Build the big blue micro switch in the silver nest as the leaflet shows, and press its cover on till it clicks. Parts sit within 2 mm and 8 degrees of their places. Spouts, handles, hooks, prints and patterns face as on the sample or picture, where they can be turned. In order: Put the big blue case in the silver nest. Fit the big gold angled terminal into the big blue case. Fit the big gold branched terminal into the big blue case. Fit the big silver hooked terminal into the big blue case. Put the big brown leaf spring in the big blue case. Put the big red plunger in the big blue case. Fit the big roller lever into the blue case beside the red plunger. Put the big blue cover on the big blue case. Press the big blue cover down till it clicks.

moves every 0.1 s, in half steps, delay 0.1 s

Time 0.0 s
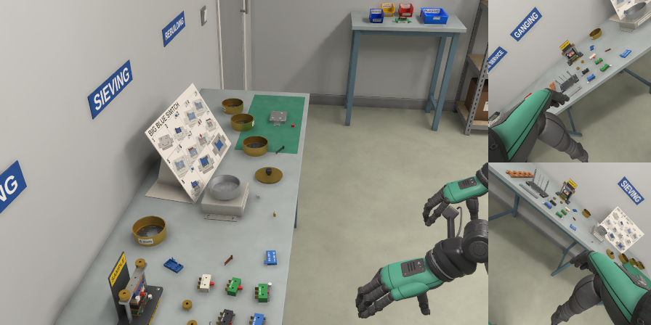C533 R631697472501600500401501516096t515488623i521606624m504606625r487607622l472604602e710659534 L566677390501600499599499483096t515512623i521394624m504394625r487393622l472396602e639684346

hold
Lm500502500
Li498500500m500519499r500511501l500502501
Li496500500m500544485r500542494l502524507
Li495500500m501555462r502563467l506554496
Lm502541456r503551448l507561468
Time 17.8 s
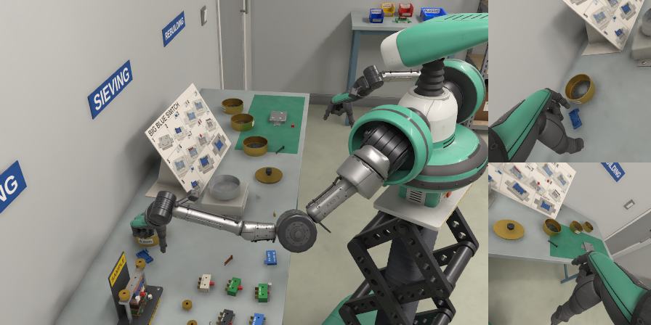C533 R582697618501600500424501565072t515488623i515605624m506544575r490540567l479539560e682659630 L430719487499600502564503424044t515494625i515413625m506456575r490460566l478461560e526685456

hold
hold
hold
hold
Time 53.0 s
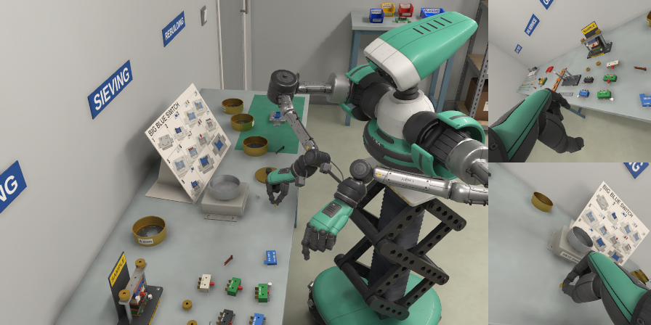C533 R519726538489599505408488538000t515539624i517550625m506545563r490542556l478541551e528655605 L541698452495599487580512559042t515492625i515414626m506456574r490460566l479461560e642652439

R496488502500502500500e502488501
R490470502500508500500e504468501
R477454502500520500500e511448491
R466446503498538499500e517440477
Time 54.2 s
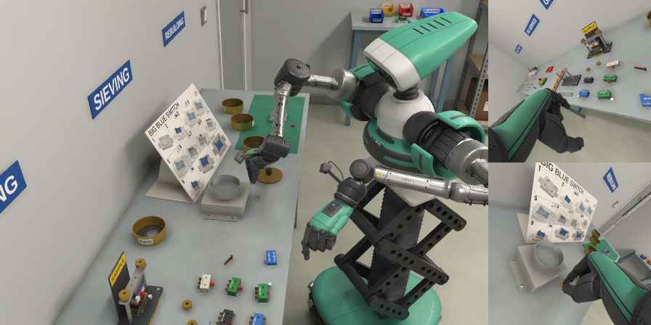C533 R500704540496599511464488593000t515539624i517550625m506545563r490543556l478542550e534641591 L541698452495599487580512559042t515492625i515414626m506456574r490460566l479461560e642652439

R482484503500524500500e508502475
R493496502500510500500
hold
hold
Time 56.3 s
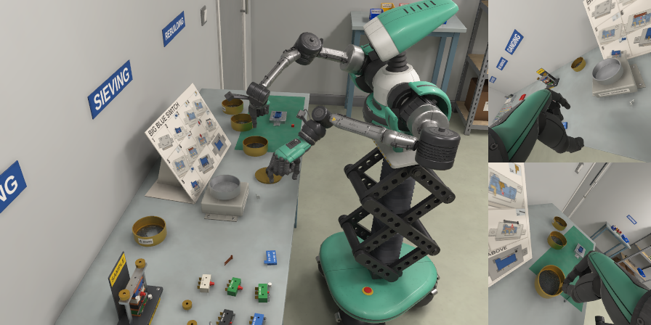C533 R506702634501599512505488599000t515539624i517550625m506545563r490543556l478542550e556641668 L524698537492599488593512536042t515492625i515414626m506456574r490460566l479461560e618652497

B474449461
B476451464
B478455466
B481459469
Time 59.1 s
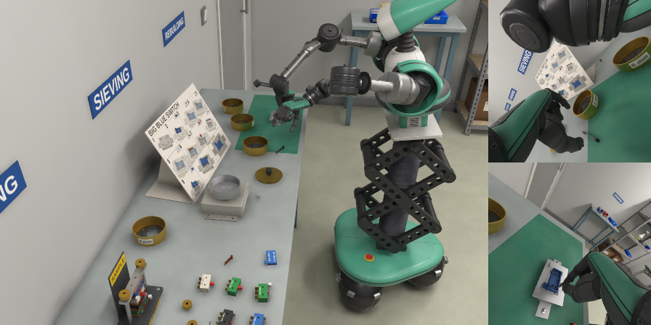C533 R537726708504599512530488595000t515539624i517550625m506545563r490543556l478542550e586652731 L533716650464588468590542513042t515492625i515414626m506456574r490460566l479461560e575645593

L515544608484498518500
L513538590487498515500
L511526564490498512500
L507514532
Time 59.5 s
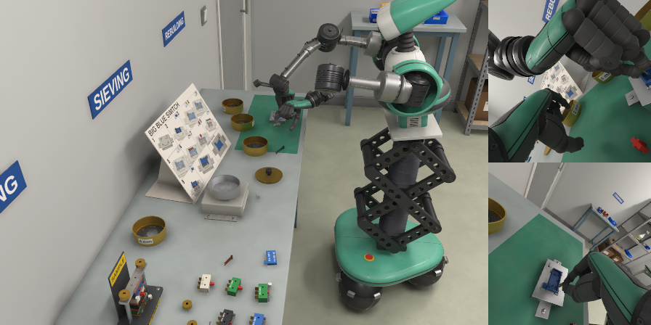C533 R537726708504599511530488595000t515539624i517550625m506545563r490543556l478542550e586652731 L535724671454578458583554509042t515492625i515414626m506456574r490460566l479461560e570656622

L502504510
hold
hold
R503506500500496500500
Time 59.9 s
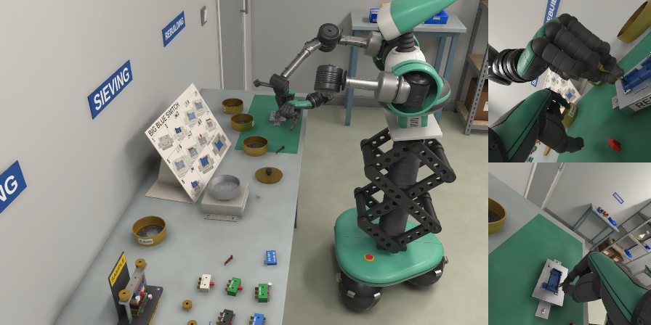C533 R537726708504599512530488595000t515539624i517550625m506545563r490543556l478542550e586652731 L536726675452575455582557508042t515492625i515414626m506456574r490460566l479461560e571659628

R504512498500492500500
R504514498
R503512500
hold
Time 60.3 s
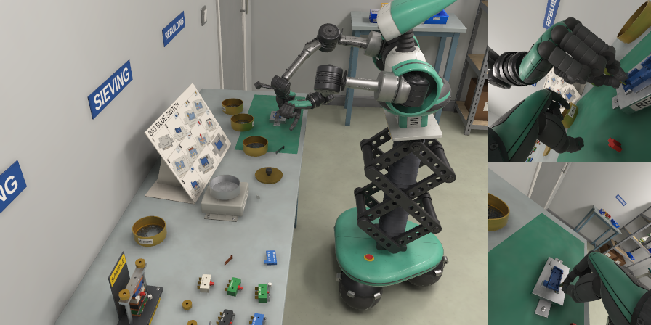C533 R538728707503599512527488596000t515539624i517550625m506545563r490543556l478542550e586653731 L536726675452576456582557508042t515492625i515414626m506456574r490460566l479461560e571659628

R500502500
hold
hold
R500502500
R500504500
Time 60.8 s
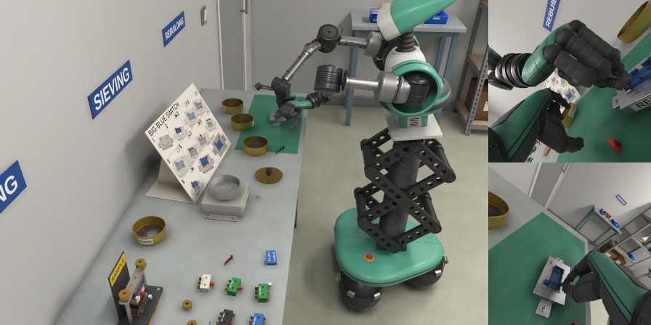C533 R538729708503599512527488596000t515539624i517550625m506545563r490543556l478542550e586653731 L536726675452576456582557508042t515492625i515414626m506456574r490460566l479461560e571658628

R500504500
R499502502
R500502500
hold
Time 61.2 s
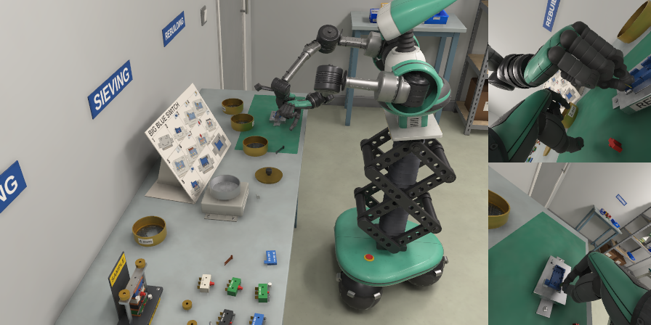C533 R537730708503599512527488596000t515539624i517550625m506545563r490543556l478542550e586654731 L536726675452576456582557508042t515492625i515414626m506456574r490460566l479461560e571658628

R503500497
R503500500
R502502501
R500502503
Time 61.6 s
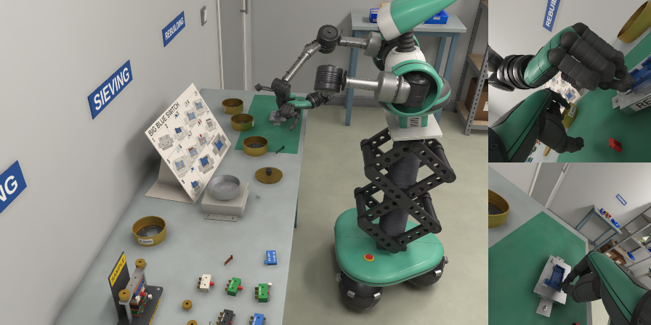C533 R538730708503599512527488596000t516539624i517551625m506545563r490543556l478542550e586654731 L536726675452576456582557508042t515492625i515414626m506456574r490460566l479461560e571658628

hold
R500504500
hold
hold
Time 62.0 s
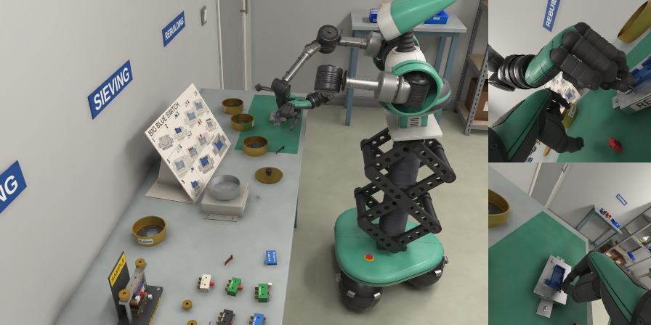C533 R538731708503599512527488596000t515539624i517551625m506545563r490543556l478542550e586654731 L536726675452576456582557508042t515492625i515414626m506456574r490460566l479461560e571658628

hold
Rt501505499i501496499
Rt500501500i500499500
Rt500499500i500501500
Rt500498500
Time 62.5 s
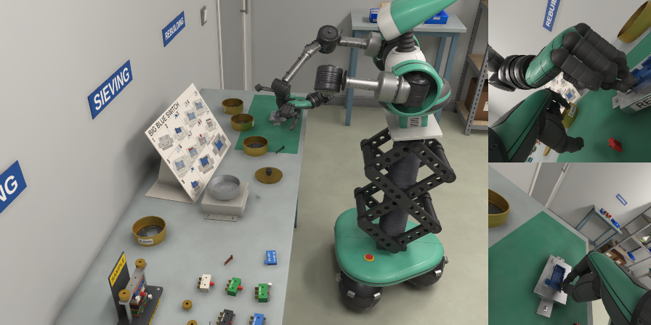C533 R538731708503599512527488596000t515539625i517552626m506545563r490543556l478542550e586654731 L536726675452576456582557508042t515492625i515414626m506456574r490460566l479461560e571658628

R500500500t500498500i499503500
Rt500498499i499505500
Rt501497499i499507499
Ri499508499
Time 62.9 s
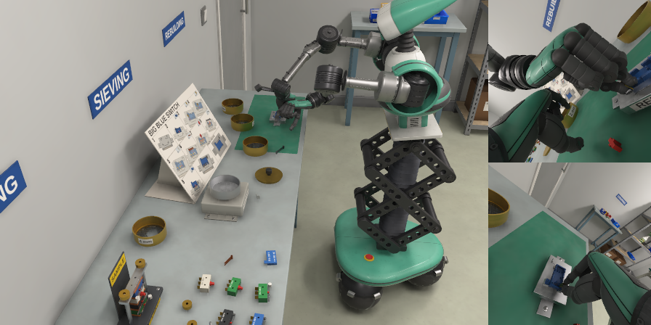C533 R538731708503599512527488596000t515536625i517550625m506545563r490543556l478542550e586654731 L536726675452576456582557508042t515492625i515414626m506456574r490460566l479461560e571658628

Rt500499500m500499502r500499502l500499501
Ri500504501m500500502
R500496500i500501501m500500502l500500501
R500488500m500500501
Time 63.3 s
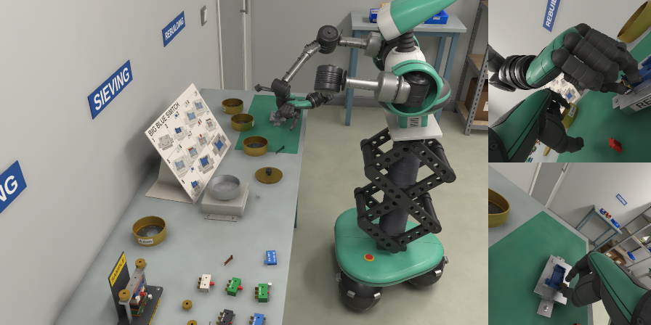C533 R538731708503599512527488596002t515534624i516558625m506544564r490542557l478541551e586654731 L536726675452576456582557508042t515492625i515414626m506456574r490460566l479461560e571658628

R500484500t500501500m500500502r500500502l501500501e503486500
R500484500m500501504r500498503l500500503e503486500
R501488498m500499506r500497504l500500504e501490498
R501494498m500499505r500498504l500499503
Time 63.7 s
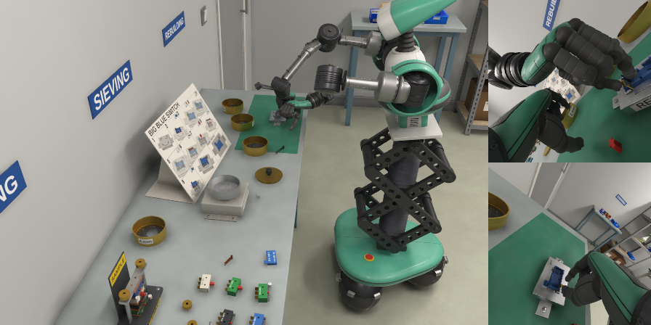C533 R538728708503599512527488596002t515535624i516558625m506545566r490541559l478541553e586652731 L536726675452576456582557508042t515492625i515414626m506456574r490460566l479461560e571658628

Rm500500502r500500502
Rm500500502r500500502l501498503
Rm500500502r500500502
Rt500504500i500496500m500499503r500501503l501499503
R497500500m500500502
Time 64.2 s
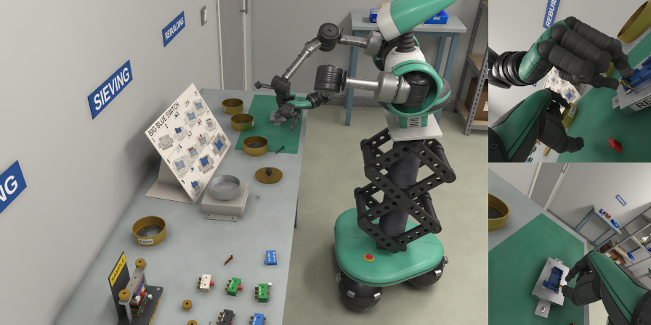C533 R538728708503599512527488596001t515535624i516558625m506544572r490539564l478539558e586652731 L536726675452576456582557508042t515492625i515414626m506456574r490460566l479461560e571659627

R496502499t500504500i500496500
Rt500504500i501496500
R500504500i501496500
R500508500t500504500
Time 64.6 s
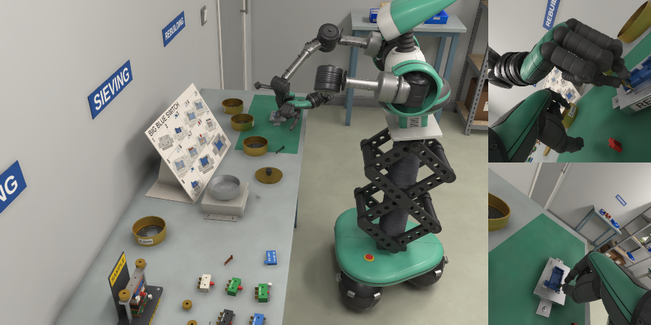C533 R537728707503599512527488596000t515540624i516554626m506544574r490540566l479539559e586652730 L536726675452576456582557508042t515492625i515414626m506456574r490460566l479461560e571659627

R502512501t500504499i500495498m500500499
R502510501t500505498i500494498m500500497r500500497l500501498
R500508503t501506498i501493498
R500510503t501507498i501492498m500500497r500500497l501500497
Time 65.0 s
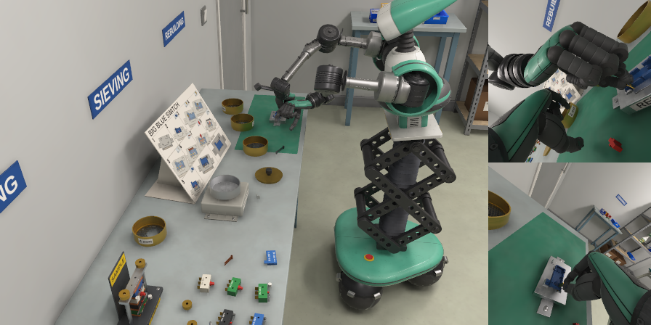C533 R537730707503599512527488596000t515541624i517551625m506544573r490540565l479539559e586653730 L536726675452576456582557508042t515492625i515414626m506456574r490460566l479461560e571659627

R500512503m500500497r500500497l501500498
R499514504m500500497l500500498
R499514504i501494498m500500497r500500497l500500498
hold
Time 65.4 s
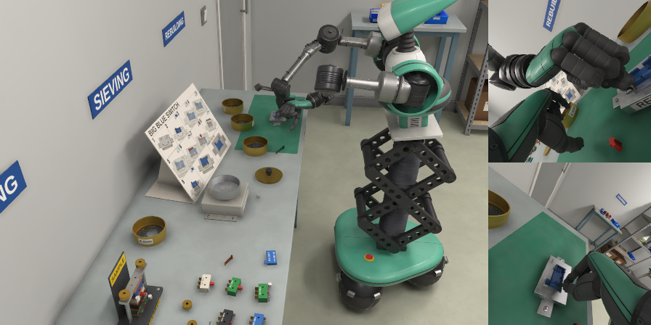C533 R537730708503599512527488596000t514541624i517550625m506544569r490540561l479539556e586654730 L536726675452576456582557508042t515492625i515414626m506456574r490460566l479461560e571659628

R497508503t503508498m500500498r500501498l500501498
R497496503
R499486504t501504499i500497499l500501500
R500478503t500499500i500501500m500500501r500499501l500499501
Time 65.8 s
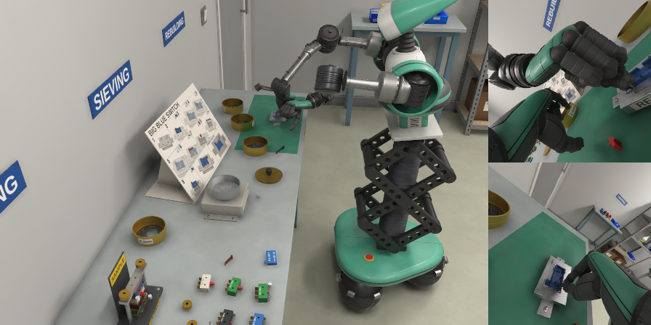C533 R537730708503599512527488596000t514542624i517549625m506544566r490541559l478540553e586653731 L536726675452576456582557508042t515492625i515414626m506456574r490460566l479461560e571659628

R500478500t501494500i499508501m500500504r500498503l500500502
R501486498t501490500i498513501m500500506r500498503l500500503
Ri498516502m500500506r500500502l500500503
Rt501495500i499509499r500500502
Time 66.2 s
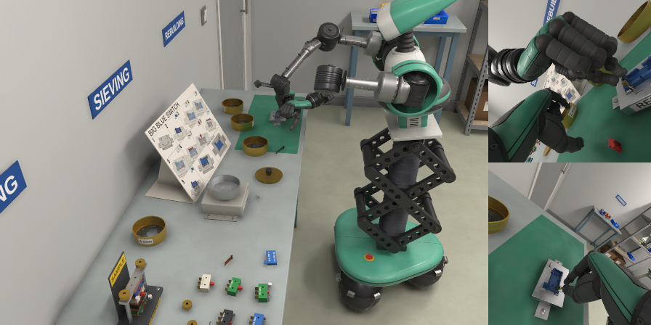C533 R537726708503599511527488596000t514536625i516554626m506544570r490539561l478540555e586652731 L536726675452576456582557508042t515492625i515414626m506456574r490460566l479461560e571659628

Rt501499500i500503499r500500502l500500502
Rm500500501r500500502
R498500496
R496502489r500501502l501499501
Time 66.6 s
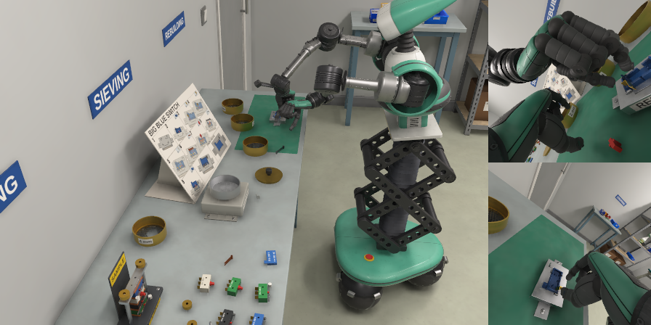C533 R537726708503599512527488596007t515531625i516562625m506544574r490539564l478540558e586652732 L536726675452576456582557508042t515492625i515414626m506456574r490460566l479461560e571659627

R493506484l501499501
R492506482 L500500500
R493508486
R497510495
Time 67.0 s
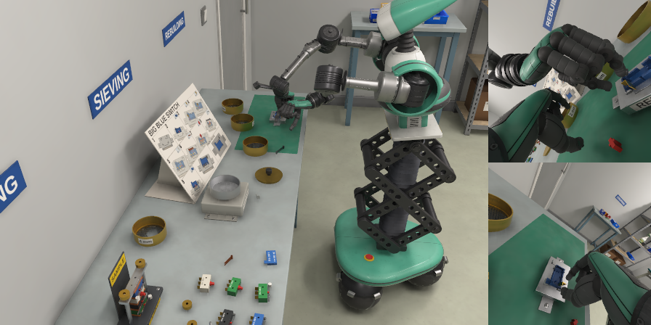C533 R536727705503599512527488596006t515531625i516562625m506544574r490540566l479539559e586653728 L536726675452576456582557508042t515492625i515414626m506456574r490460566l479461560e571659628

R497510500
R499510502
R499512502
R497510500
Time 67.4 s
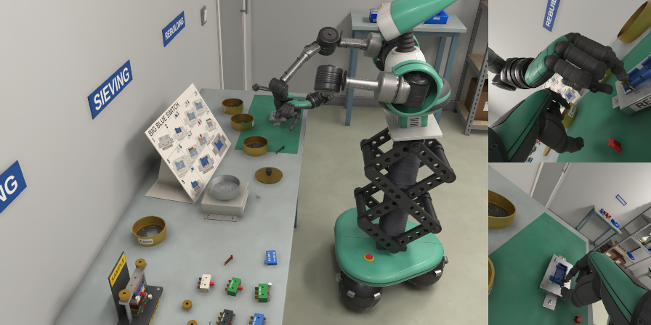C533 R535729705503599512527488596006t515531625i516562625m506544574r490540566l479539559e585655727 L536726675452576456582557508042t515492625i515414626m506456574r490460566l479461560e571659628

R498508499
hold
R500496500
R500486500
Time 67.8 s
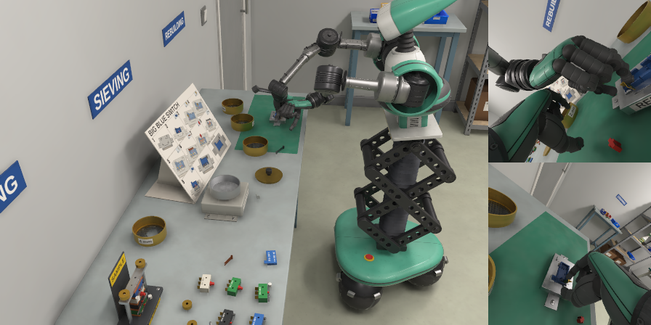C533 R535731705503599512527488596007t515531625i515563626m506544574r490540566l479539559e585656727 L536726675452576456582557508042t515492625i515414626m506456574r490460566l479461560e571659628

R501478498
R501474498e504480501
R500480500
hold
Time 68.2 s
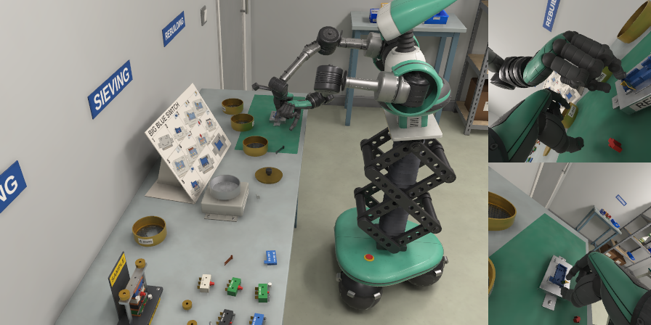C533 R535727705503599511527488596007t515531625i516562625m506544574r490540566l479539559e585654727 L535726675452576456582557508042t515492625i515414626m506456574r490460566l479461560e571659628

hold
hold
hold
R504504498
R507508495
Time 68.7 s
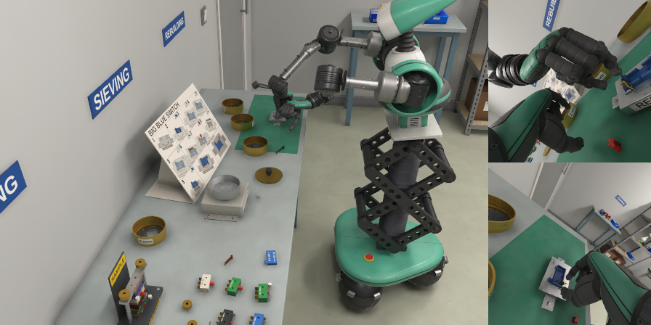C533 R535726705503599512527488596007t515531625i516562625m506544574r490540566l479539559e586653727 L535726675452576456582557508042t515492625i515414626m506456574r490460566l479461560e571658628

R508512494
R508512494
R504512495
R500512500
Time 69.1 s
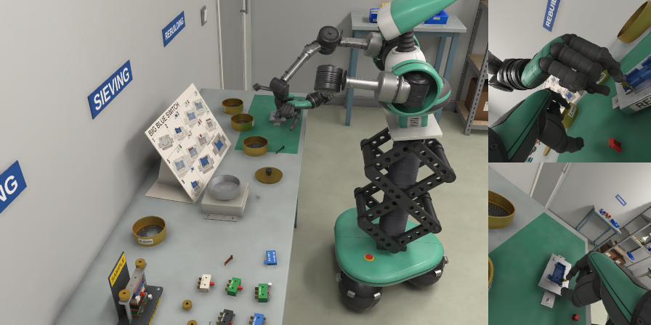C533 R536729704503599512527488596007t515531625i516562625m506544574r490540566l479539559e585654727 L536726675452576456582557508042t515492625i515414626m506456574r490460566l479461560e571658628

R497512503
R496510502
R496512502
R496512502
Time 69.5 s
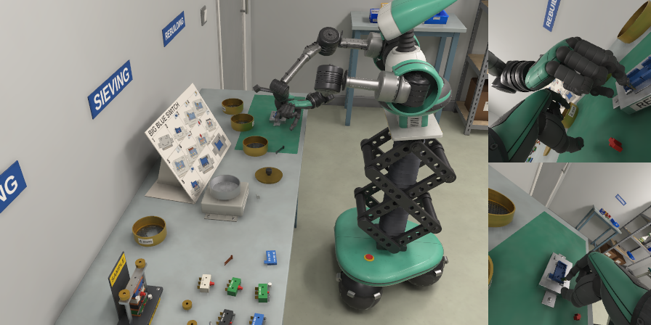C533 R536730704503599512527488595006t515531625i515562625m506544574r490540566l479539559e585655726 L536726675452576456582557508042t515492625i515414626m506456574r490460566l479461560e571658628

hold
R496512502
Ri500501501
hold
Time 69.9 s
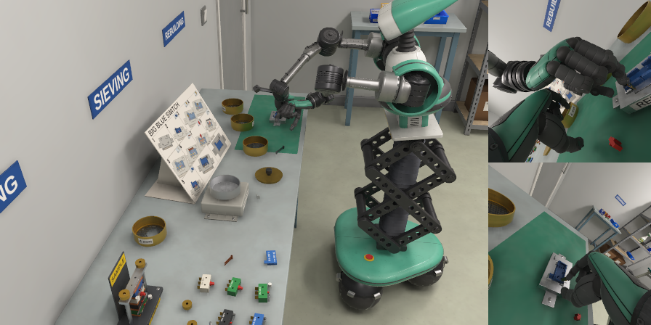C533 R536730704503599512527487595006t515531625i515562625m506544574r490540566l479539559e585655726 L536726675452576456582557508042t515492625i515414626m506456574r490460566l479461560e571658628

hold
R493512502
R493510502
R493508502
R492508501
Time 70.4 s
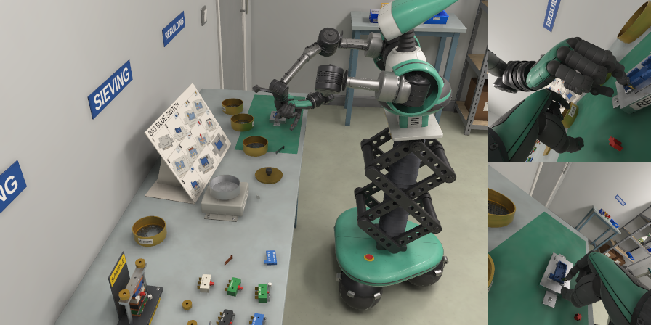C533 R536730704503599512527487595007t515531625i515562626m506544574r490540566l479539559e585656726 L536726675452576456582557508042t515492625i515414626m506456574r490460566l479461560e571658628

R493508502
R496506502
hold
hold
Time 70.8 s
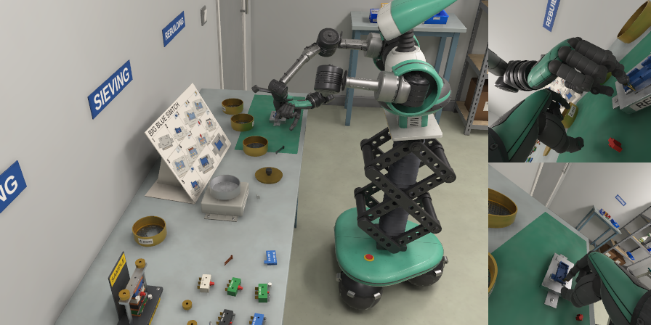C533 R535730704503599512527487595007t515531625i515563626m506544574r490540566l479539559e585656725 L536726675452576456582557508042t515492625i515414626m506456574r490460566l479461560e571658628

R500508500
R502510501
R502504501
R500494500
R500484500
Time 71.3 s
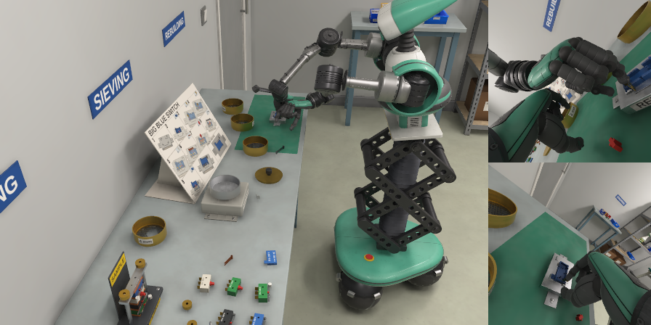C533 R535730704503599512527488595007t515531625i516562626m506544574r490540566l479539559e585656726 L536726675452576456582557508042t515492625i515414626m506456574r490460566l479461560e571658628

R500478500
R500482500
hold
R500498500
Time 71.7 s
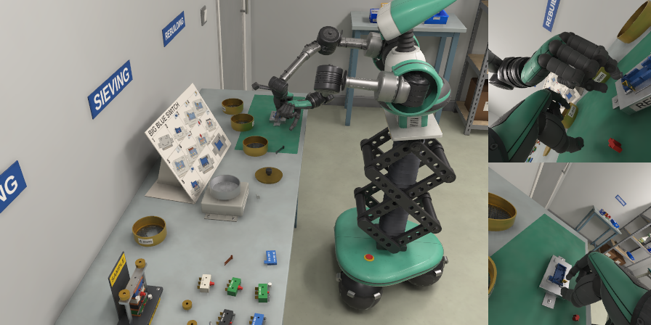C533 R535727704503599512527488596007t515531625i515563626m506544574r490540566l479539559e585654726 L536726675452576456582557508042t515492625i515414626m506456574r490460566l479461560e571658628

hold
R500498503 Li500501500
R505484515500494500500 Lt500495500i500507500
R508470533500488500500e512462542 Lt500491500i500510500
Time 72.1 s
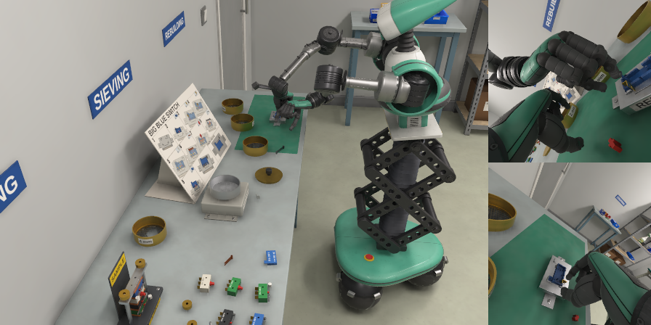C533 R535727704503599512527488596007t515531625i515563626m506544574r490540566l479539559e586654727 L535726675452576456582557508042t515492625i515415626m506456574r490460566l479461560e571658628

R513462559500472500500e522442569 Lt500491500i500511500
R519464577500456497500 Lt500491500i500512500
R522468582501446496500 Lt500491500i500513500
R520472581501442496500 Lt500490499i500507499
